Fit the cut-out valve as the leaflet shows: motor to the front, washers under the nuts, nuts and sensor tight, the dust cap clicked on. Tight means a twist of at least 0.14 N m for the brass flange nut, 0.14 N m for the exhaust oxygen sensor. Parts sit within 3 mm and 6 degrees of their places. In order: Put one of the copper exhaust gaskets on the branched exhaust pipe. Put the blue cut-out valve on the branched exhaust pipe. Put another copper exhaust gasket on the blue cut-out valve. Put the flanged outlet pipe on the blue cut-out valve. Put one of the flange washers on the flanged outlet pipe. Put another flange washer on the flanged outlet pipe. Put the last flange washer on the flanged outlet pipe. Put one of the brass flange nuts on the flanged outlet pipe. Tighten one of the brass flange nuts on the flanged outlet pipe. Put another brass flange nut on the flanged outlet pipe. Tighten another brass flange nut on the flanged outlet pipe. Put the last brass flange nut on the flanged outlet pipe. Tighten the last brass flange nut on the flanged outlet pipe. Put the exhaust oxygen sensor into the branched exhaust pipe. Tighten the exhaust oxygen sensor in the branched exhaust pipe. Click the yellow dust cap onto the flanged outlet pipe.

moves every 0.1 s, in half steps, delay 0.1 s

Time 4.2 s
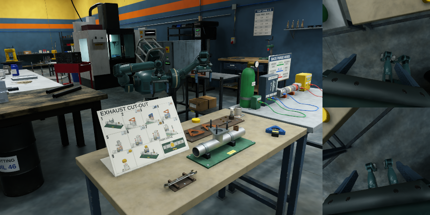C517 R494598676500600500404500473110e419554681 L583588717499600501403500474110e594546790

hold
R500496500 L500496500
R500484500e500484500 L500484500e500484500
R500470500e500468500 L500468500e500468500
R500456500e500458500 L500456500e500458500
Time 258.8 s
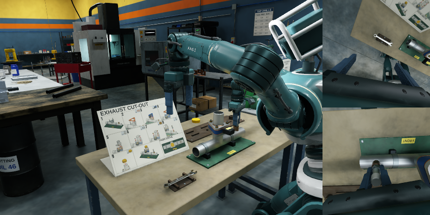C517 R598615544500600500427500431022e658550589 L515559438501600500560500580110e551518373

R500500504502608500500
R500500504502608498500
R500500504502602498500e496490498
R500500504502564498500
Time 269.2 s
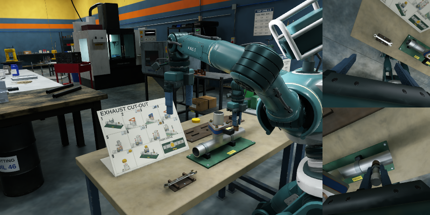C517 R599615544500600500591500542022e658551589 L515559438501600500560500580110e551518373

R498500502502608500500
R498500502502608498500
R498500502502610498500e496498500
R498500502502610498500
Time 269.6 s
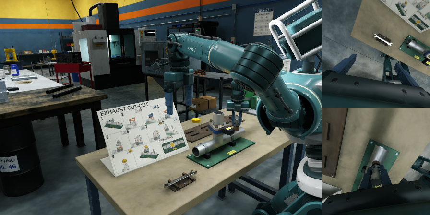C517 R598616544500600500593500464022e658551589 L515559438501600500560500580110e551518373

R498500502502608498500e494492498
R498500502502608498500
R498500504500608498500
R498500504500610498500
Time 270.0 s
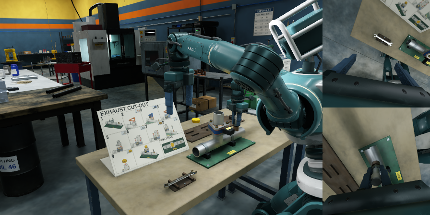C517 R598616544500600500539500408022e658550589 L515559438501600500560500580110e551518373

R498500504500610498500e496496498
R498500504500610498500
R498500504500608498500
R500500504502608500500e498494498
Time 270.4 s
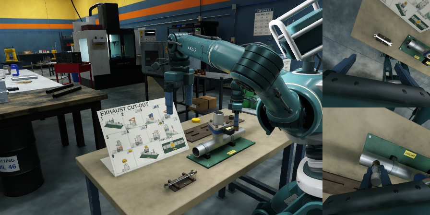C517 R598616544500600500460500408022e658550589 L515559438501600500560500580110e551518373

R500500504502610500500
R500500502500610498500
R500500502502610500500e500492500
R500500502502608498500
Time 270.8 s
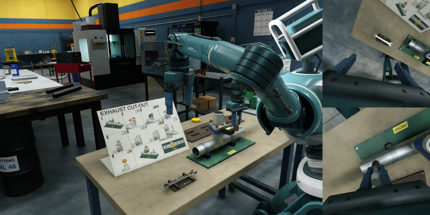C517 R598616544500600500406500465022e658550589 L515559438501600500560500580110e551518373

R500500502500602498500
R500500502502564498500
R500500502502516498510
R500500502500460498508
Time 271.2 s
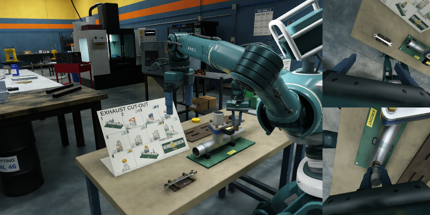C517 R598616544500600500404500529022e658549589 L515559438501600500560500580110e551518373

R498500502500414498500
R498500500500394500500e498498500
R500500500500392500500
R500500500500392500500
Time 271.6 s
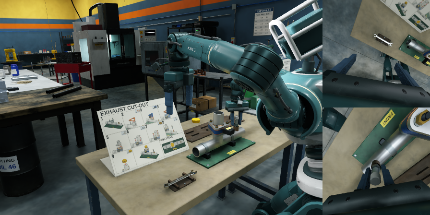C517 R598616545500600500402500482030e658549589 L515559438501600500560500580110e551518373

R500500500500390500500
R498500500500390500500e498500500
R498500498498392500500
R500500498498392500500
